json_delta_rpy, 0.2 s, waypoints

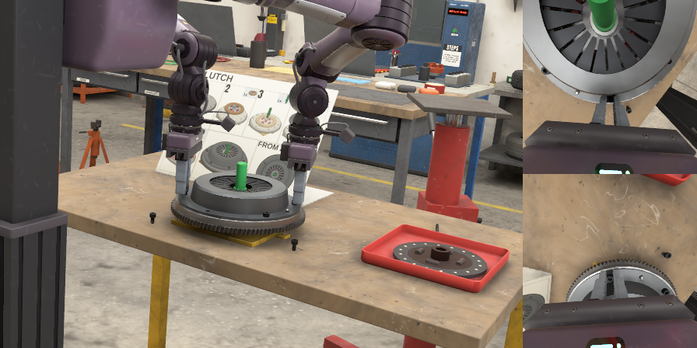R 471 -205 872, 0 0 -100, -93 -38 0, 12. L 347 5 870, 0 0 -100, -93 -38 0, 12. Base. Camera -868 -918 1296, 83 50 -24, 53 -84 9

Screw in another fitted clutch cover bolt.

{"right": {"position": {"x": -2.9, "y": -0.6, "z": 0.1}, "rotation": {"roll": 0.0, "pitch": 0.1, "yaw": -24.5}, "grip": 0.20}, "left": {"position": {"x": 3.1, "y": 0.9, "z": 0.4}, "rotation": {"roll": 0.0, "pitch": 0.1, "yaw": -25.0}, "grip": 0.18}, "base": {"forward": 0.2, "left": -0.1, "turn_left": 0.0}}
